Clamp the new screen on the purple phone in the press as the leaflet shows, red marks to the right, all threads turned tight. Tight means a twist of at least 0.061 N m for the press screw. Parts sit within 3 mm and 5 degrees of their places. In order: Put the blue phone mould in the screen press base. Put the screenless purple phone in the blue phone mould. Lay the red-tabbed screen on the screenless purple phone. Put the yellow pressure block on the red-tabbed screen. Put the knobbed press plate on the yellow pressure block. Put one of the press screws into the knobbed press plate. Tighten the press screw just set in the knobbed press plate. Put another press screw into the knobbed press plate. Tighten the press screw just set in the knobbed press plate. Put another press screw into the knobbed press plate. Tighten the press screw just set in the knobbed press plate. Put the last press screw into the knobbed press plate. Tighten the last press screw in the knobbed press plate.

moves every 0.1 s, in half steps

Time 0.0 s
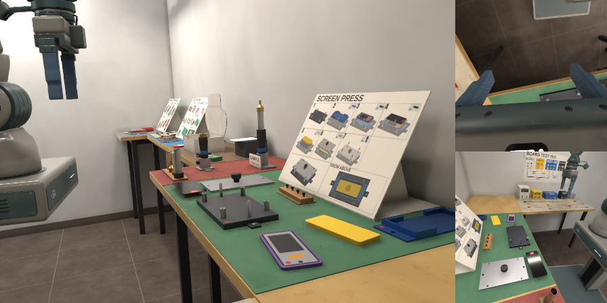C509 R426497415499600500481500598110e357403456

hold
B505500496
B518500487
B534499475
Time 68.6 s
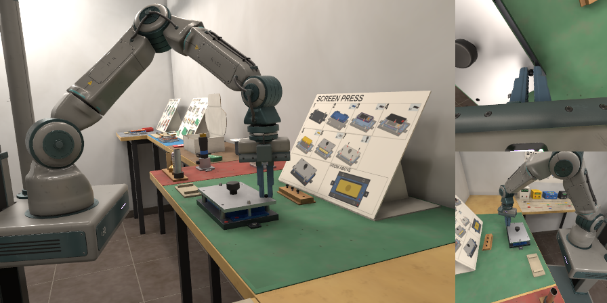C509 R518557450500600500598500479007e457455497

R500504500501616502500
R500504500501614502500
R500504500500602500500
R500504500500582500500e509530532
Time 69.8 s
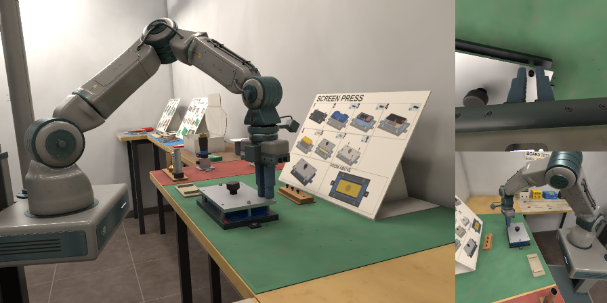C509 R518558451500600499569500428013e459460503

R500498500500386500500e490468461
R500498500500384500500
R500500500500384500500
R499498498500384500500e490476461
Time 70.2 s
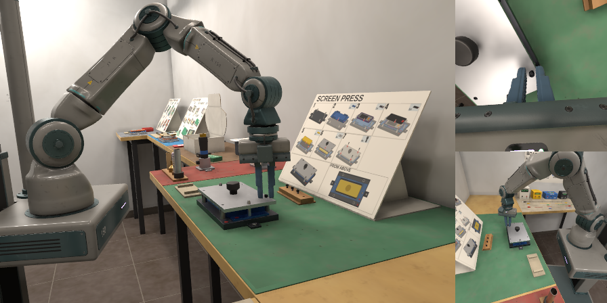C509 R518558450500600500600500507013e456453494

R500498500499384498500
R501500502499384498500
R500500500500384500500
R500500500500384500500
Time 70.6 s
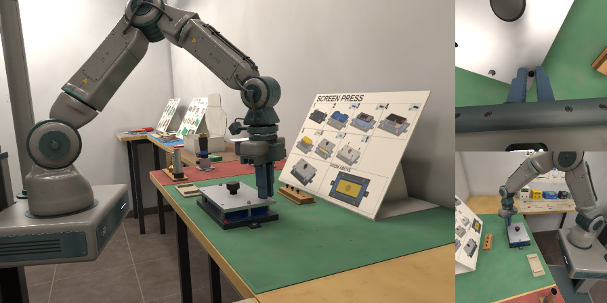C509 R518558450500600500558500581013e454448485

R500498500500384500500e494486466
R500498500500386500500
R500500500500386500500
R499500498500384500500
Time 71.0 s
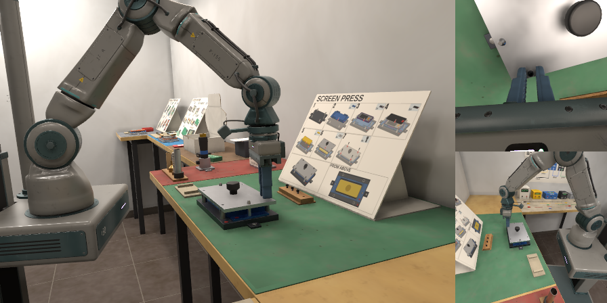C509 R518558451500600500486500599013e453445477

R500498500500384500500
R500498500499384498500
R500500500499384498500e495494473
R500500500500384500500
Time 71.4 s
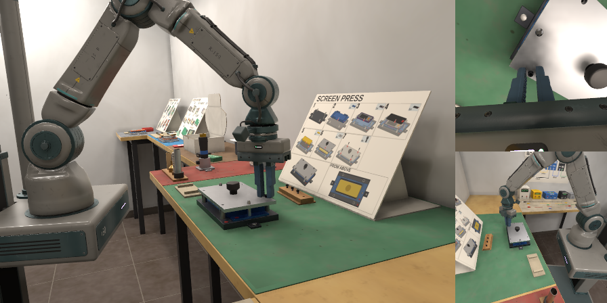C509 R518558450500600500410500543013e451443469

R500500500498384501500
R500500500499384498500
R500500500500384500500
R500500500500388500500
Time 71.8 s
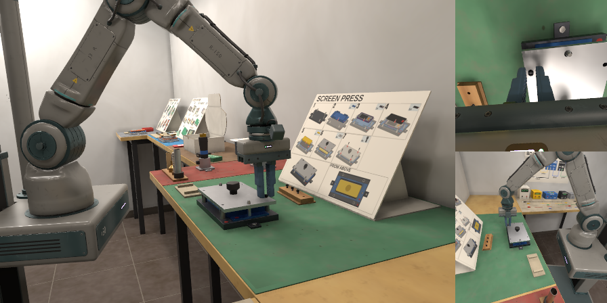C509 R518558451500600499409500457013e450443462

R500500500500400500500
R500498500500418500500e497498484
R500500500500452500500
R500500500500484500500
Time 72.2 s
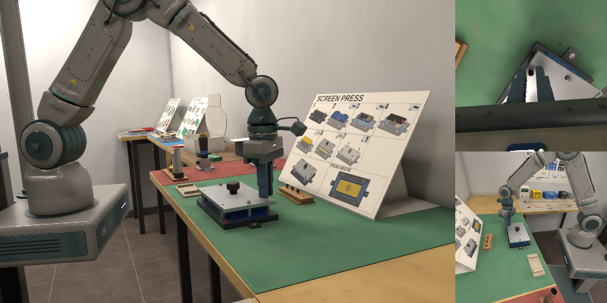C509 R518557450500600499447499415013e450443457

hold
hold
R498500501500534500487
R500500500500570500500
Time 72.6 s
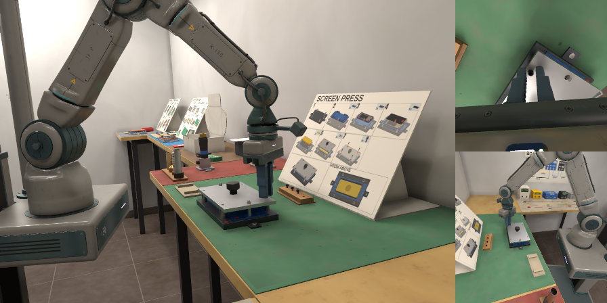C509 R518557450500600499447499415013e450443458

R500500500500596500500
R500500500500610500500
R500500500500614500500
R499500498500616500500
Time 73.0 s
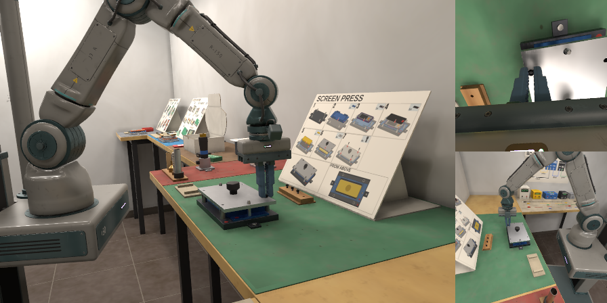C509 R518557451500600499401500484007e451443464

R499500498500616500500e504504539
R499500498500616500500
R499502498500616500500
R499502498501616502500
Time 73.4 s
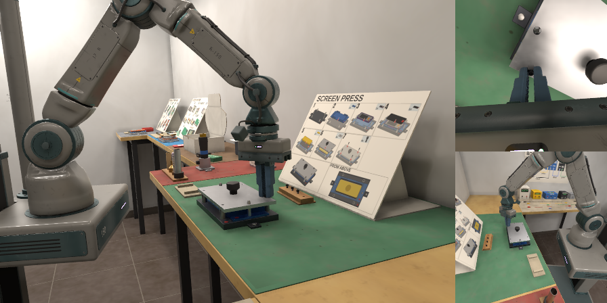C509 R518557451500600500425500566007e452444471

R497502500501616502500
R497502500500616500500e507512542
R497502500500616500500
R497502500501616502500
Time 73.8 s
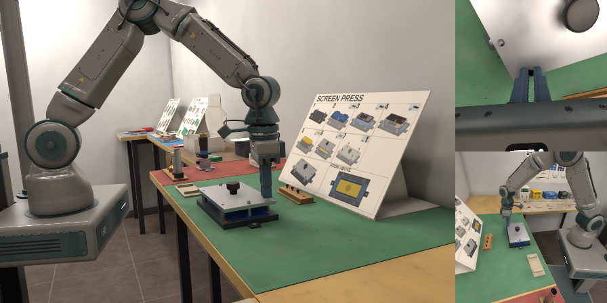C509 R518557450501600500492500600007e453446479

R497502500501616502500
R497502500501616502500e509520545
R497502500501616502500
R497502500501616502500
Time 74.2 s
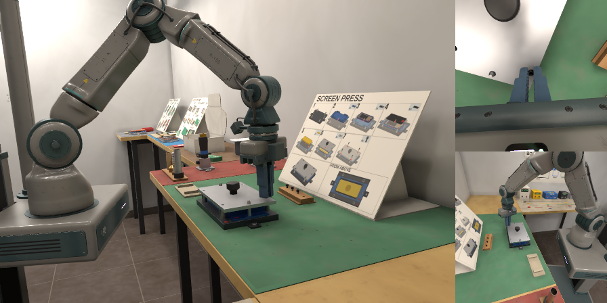C509 R518557450500600500579500562007e455450488

R497502500501616502500
R498502501500616503500
R498502501500614503500e512532548
R498502501500614500500
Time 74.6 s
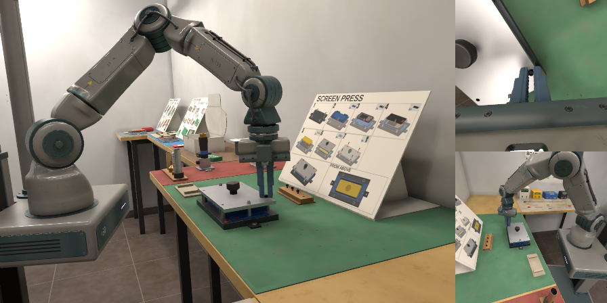C509 R518557450500600500598500479007e457455497

R498502501500616500500
R500502500500614500500
R500502500500602500500e511536538
R500502500500582500500
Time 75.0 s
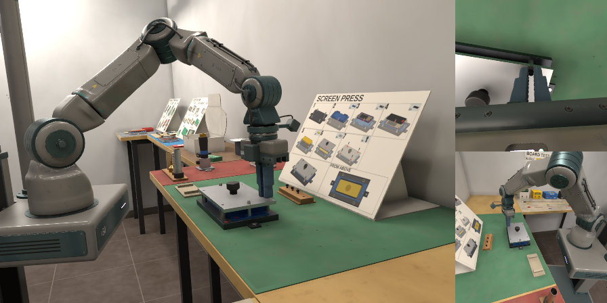C509 R518557450500600500550500414007e459462505

R500502500500548500500
hold
hold
hold
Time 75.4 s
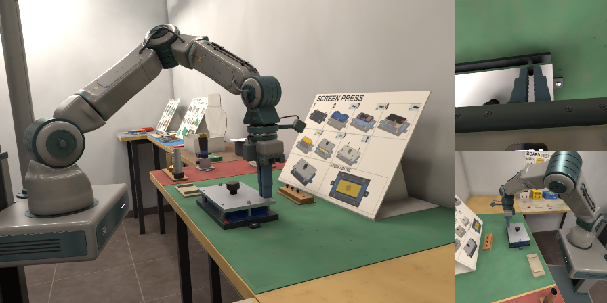C509 R518557450500600500531500405007e460464507

R500502500500466500510
R500502500500430500506
R500502500500404500500
R500500500500390500500e493472467
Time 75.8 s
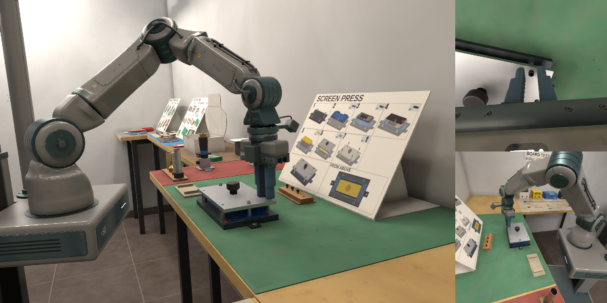C509 R518558450500600500569500428017e458460503

R500498500500386500500
R500498500500384500500
R500498500500384500500
R500500500499384498500
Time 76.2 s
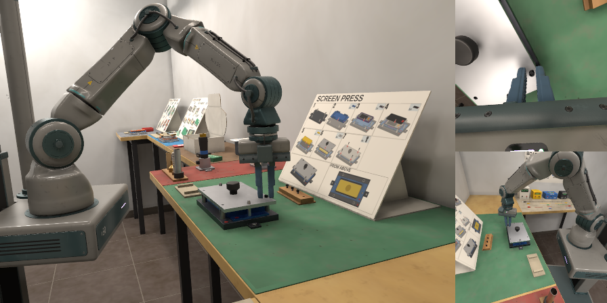C509 R518558450500600500600501507013e456453494

R500500500499384498500e491478462
R499498498500384500500
R500500500500384500500
R502498499500384500500
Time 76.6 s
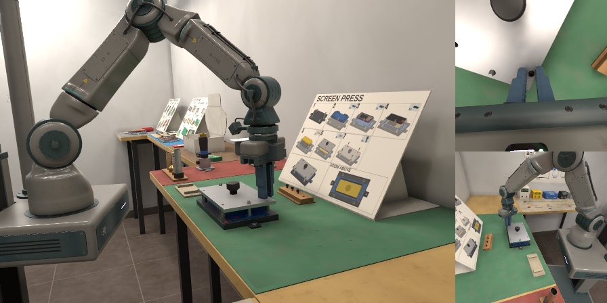C509 R518558450500600500558500581013e454448485

R500498500500386500500
R500500500500386500500
R500500500500384500500e495490470
R500500500499384498500
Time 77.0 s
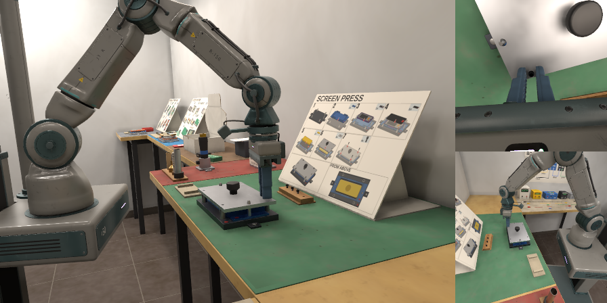C509 R518558450500600500475500597013e453445477

R498500501499384498500
R500498500500384500500
R500498500500384500500
R500500500500384500500
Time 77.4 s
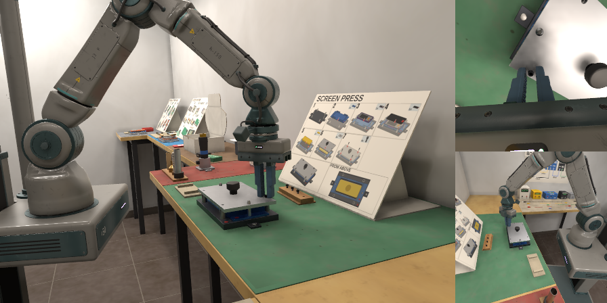C509 R518558450500600500410500543013e451443469

R500500500499384498500
R500500500499384498500e496498474
R500500500500386500500
R500500500500388500500
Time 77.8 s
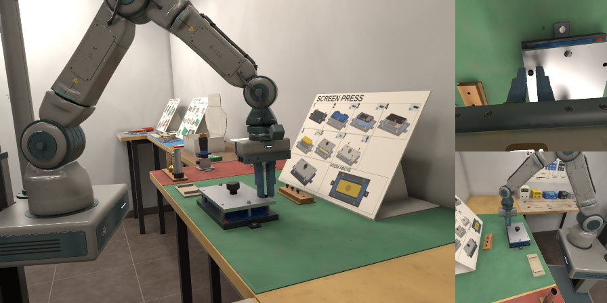C509 R518558451500600500409500458013e451443462

R499500498500398500500
R498498501500416500500
R500498500500452500500
hold
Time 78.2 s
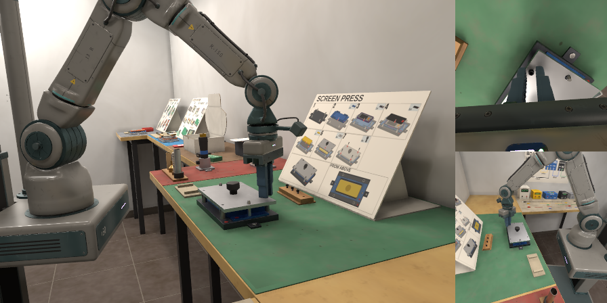C509 R518557451500600500449500414013e450443457

hold
hold
R500502500500534500487
R500502500500570500500
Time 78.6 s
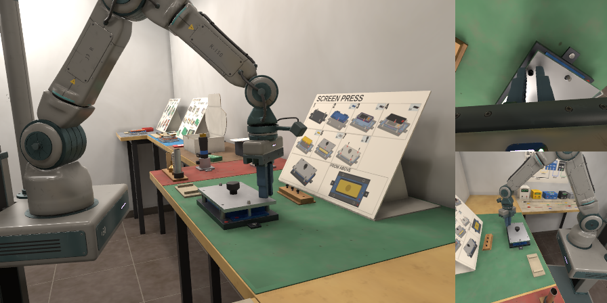C509 R518557450500600500441500419013e450443457

R500500503500596500500e503500534
R498500501500610500500
R498500501500614500500
R498500501500616500500
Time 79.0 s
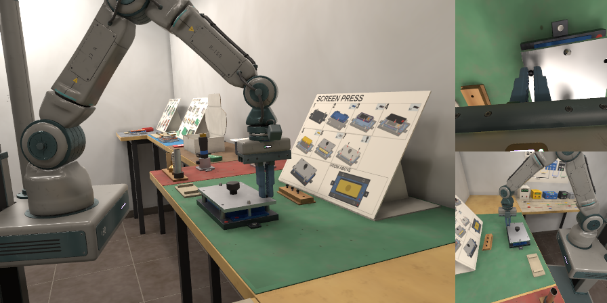C509 R518558450500600500401500484007e451443464

R500500500501616502500
R500500500501616502500
R500500500500616500500e506508540
R500500500500616500500
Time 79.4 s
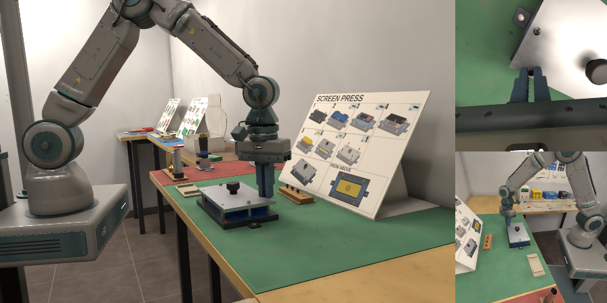C509 R518558450500600500425500566007e452444471

R498500501500616500500
R498500501501614502500
R498500501501614502500e508512540
R498502501501616502500
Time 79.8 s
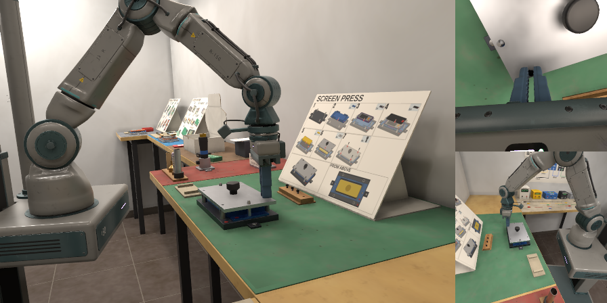C509 R518557450500600500502500600007e453446480

R498502501500616500500
R499502498500616500500
R499502498500616500500e510520542
R500502500501616502500
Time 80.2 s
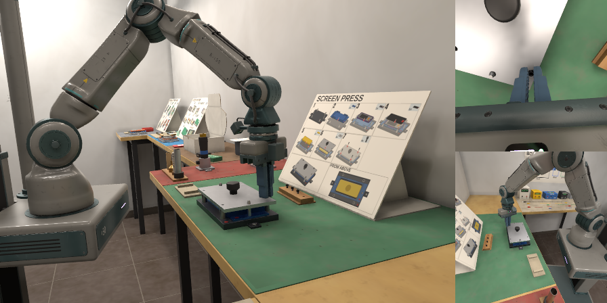C509 R518557450500600499579500562007e455450488

R498502501501616502500
R498502501500616500500e509528545
R500502500500616500500
R500502500500616500500
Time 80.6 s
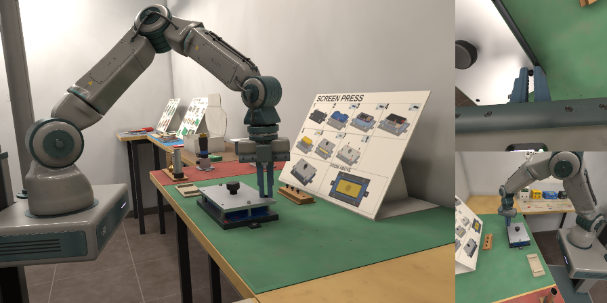C509 R518557450500600500598500479007e457455497

R499502498500616500500e511534541
R499502498500612500500
R500502500500600500500
R500502500500582500500e509530529
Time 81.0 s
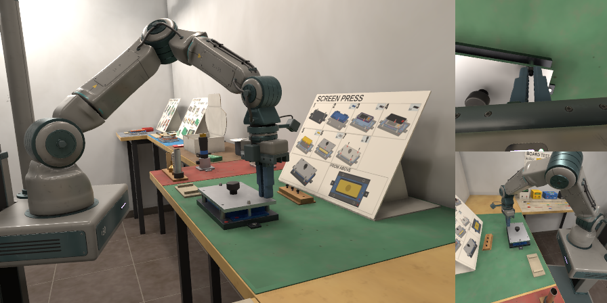C509 R518557450500600500551500414007e459462505

R500502500500548500500
R500502500500518500500
hold
hold
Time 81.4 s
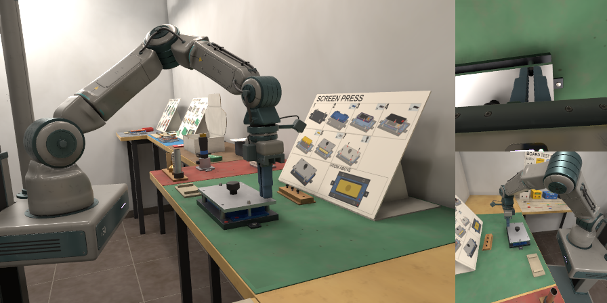C509 R518557450500600499530499405007e460464508

R500502500500464500510
R500502500500428500507
R499502498500404500500
R499498498500390500500e491470465
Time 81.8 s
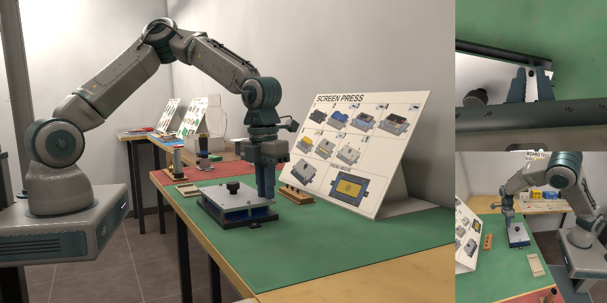C509 R518558450500600500569500428014e458460503

R500498500500386500500
R501500502500384500500
R500500500500384500500
R499498498499384498500
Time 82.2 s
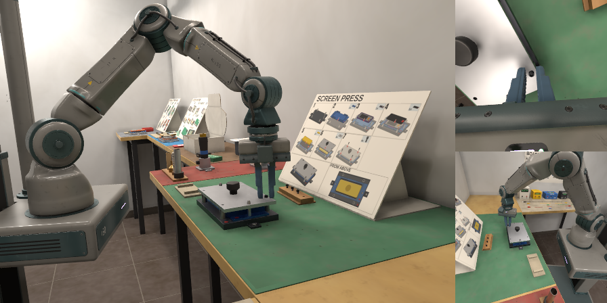C509 R518558451500600500600500507014e456453494

R500500500499384498500
R500498500500384500500e493482464
R500498500500384500500
R500500500500384500500
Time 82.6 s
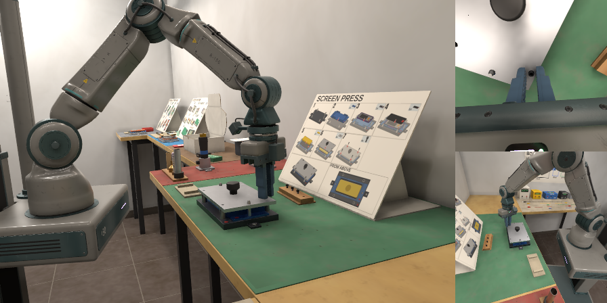C509 R518558450500600500558500581014e454449485

R500500500500386500500
R500500500499386498500
R500498500499384498500
R500498500498384501500e497490469
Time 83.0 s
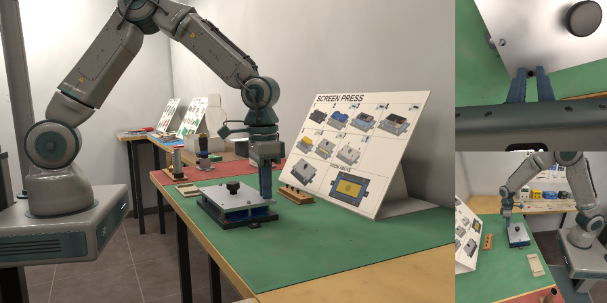C509 R518558451500600500486500599014e452445476

R500500500498384501500
R500500500500384500500
R499500498500384500500
R500500500500384500500e494496471
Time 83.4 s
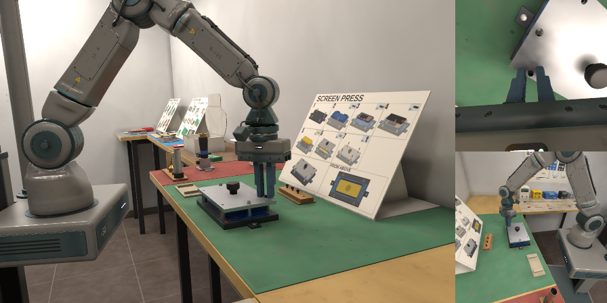C509 R518558450500600500415500552014e452444469

R500498500500384500500
R500498500500384500500
R500500500500386500500
R500500500500388500500
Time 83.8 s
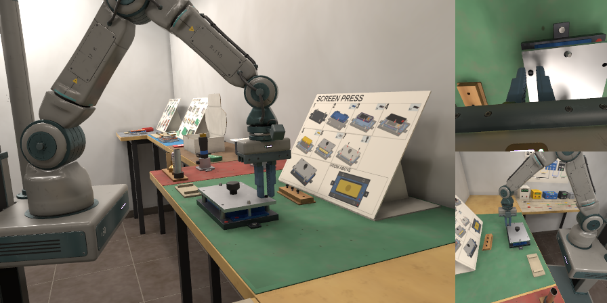C509 R518558450500600499409499458014e451443462

R500500500500398500500
R500500500500418500500
R500500500500452500500
Re500498503
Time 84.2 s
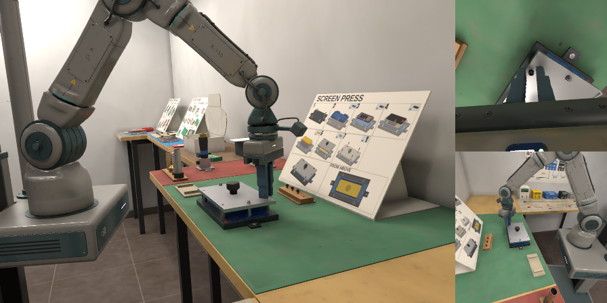C509 R518558451500600499449499414014e450443457

hold
hold
R498500501502534499486
R500500500502568499500
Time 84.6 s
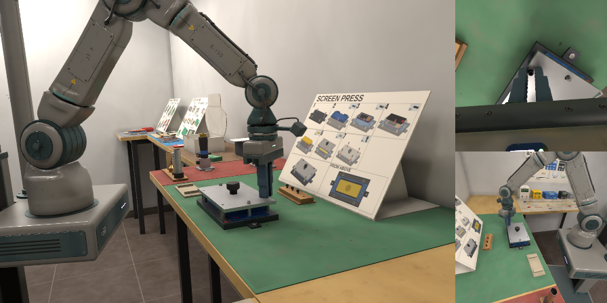C509 R518558450500600500441500419007e450443458

R500500500500592500500
R500500500500604500500
R500500500500610500500
R500500500501612502500
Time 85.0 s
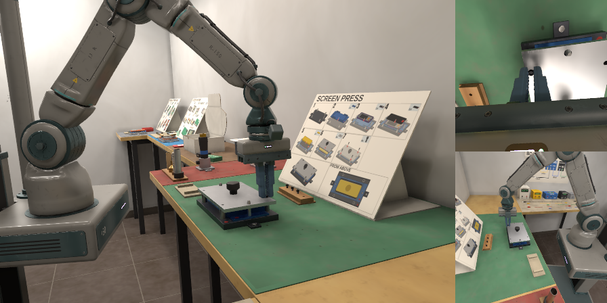C509 R518558450500600499402500481007e451443464

R500500500501612502500e506504537
R499500498500610500500
R499500498500610500500
R499500498501612502500
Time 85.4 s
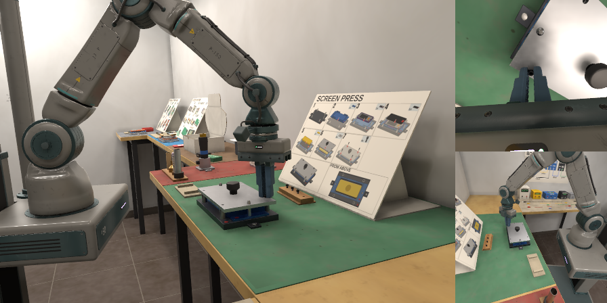C509 R518558450500600500420500560007e452444471

R497500500501612502500
R497502500498612501500e506512540
R497502500498612501500
R497502500501610502500
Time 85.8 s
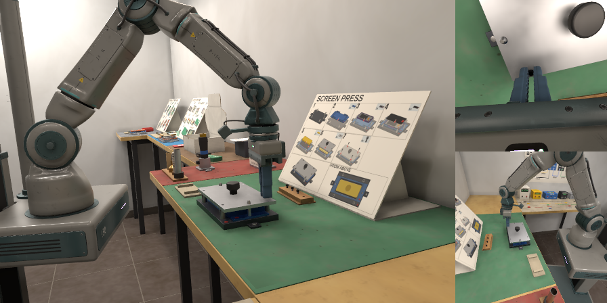C509 R518558450500600499493501600007e453446479

R497502500501610502500e510514539
R497502500501612502500
R497502500500612500500
R498502501500610500500
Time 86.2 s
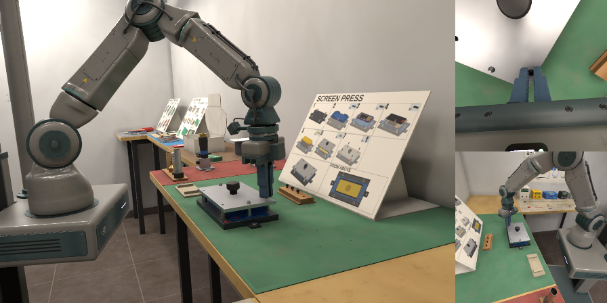C509 R518557450500600500570500572007e454449487

R498502501501610502500e511526543
R498502501501612502500
R498502501501612502500
R498502501501608502500
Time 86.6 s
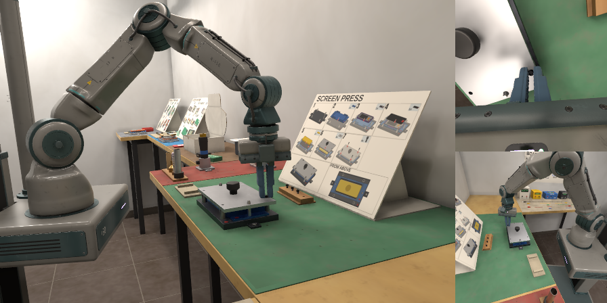C509 R518557450500600500600500496007e456454495

R500502500500586500500e509526535
R500502500500564500500
R500502500500552500500
R500502500500550500500
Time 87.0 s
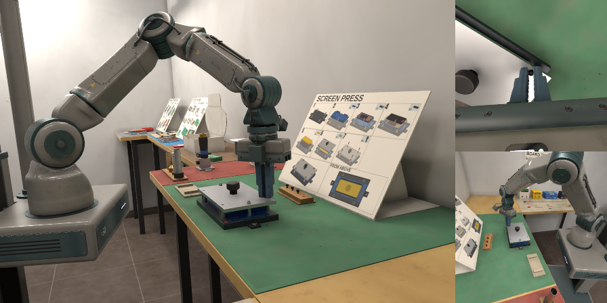C509 R518557450500600500583500444007e458458501

R500502500500552500500
R500502500500552500500
R500502500501550502500
R500502500501550502500e509522519
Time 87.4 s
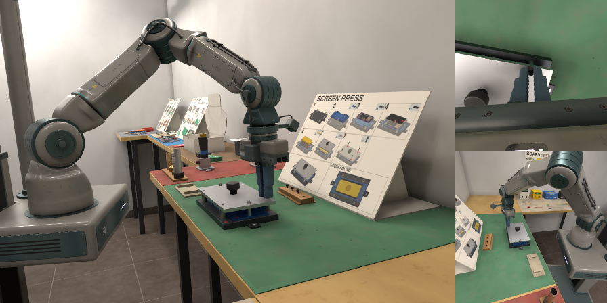C509 R518557450500600500556500417007e459461504

R500502500500552500500
R500502500498552501500
R500502500500550500500
R500502500500550500500
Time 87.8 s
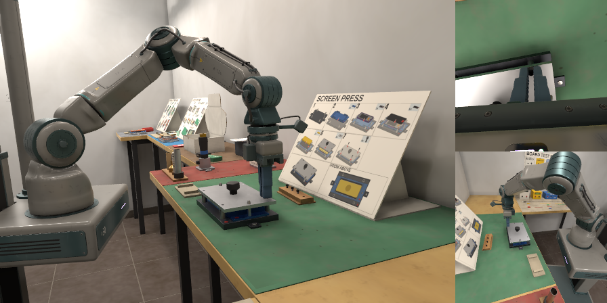C509 R518557450500600500524500403007e460465508

R500502500500552500500
R500504500500552500500
R500504500500552500500e507524518
R500504500500548500500
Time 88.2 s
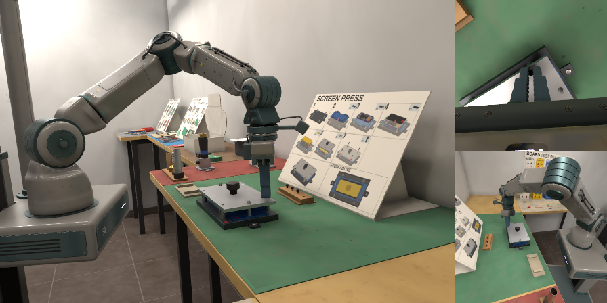C509 R518557450500600500485500401006e461469511

R500500500500482500500
hold
hold
hold
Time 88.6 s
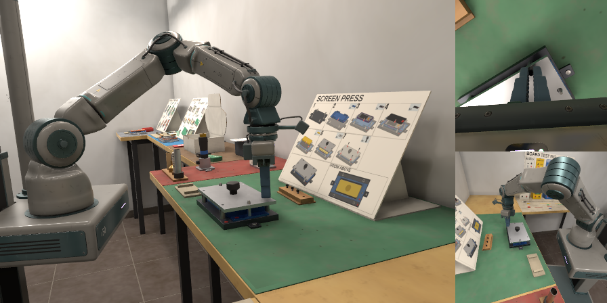C509 R518557450500600500488500401006e461468511

hold
R500500500500500500516
hold
hold
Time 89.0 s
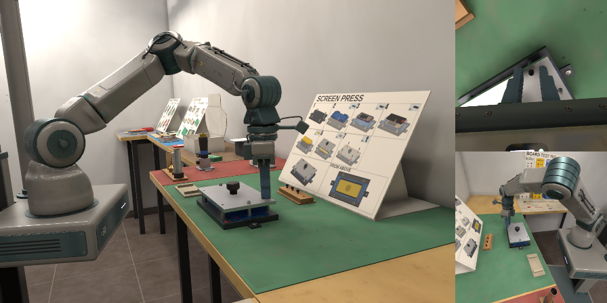C509 R518557451500600500488500401022e461468511

hold
R500494500
R500480500500498500500
R505470506500484500500
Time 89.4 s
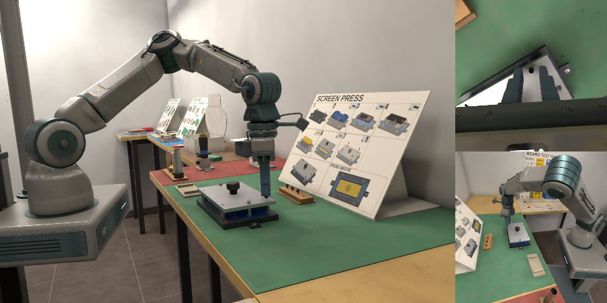C509 R518555451500600500490500401022e460467511

R516468518500452500500
R522474529500422500500
R525484532499406498500
R525492532499398498500
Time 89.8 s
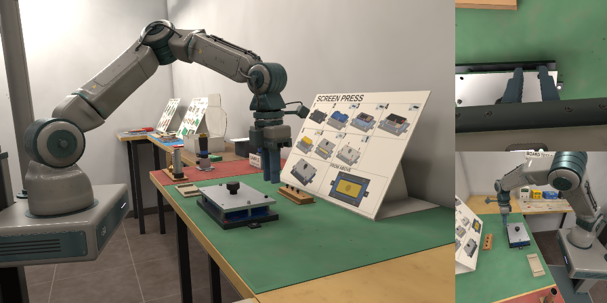C509 R522550456501600500539499408022e457461508

R524496534500394500500e494482481
R524496534500394500500
R526498536500394500500
R527498535500394500500
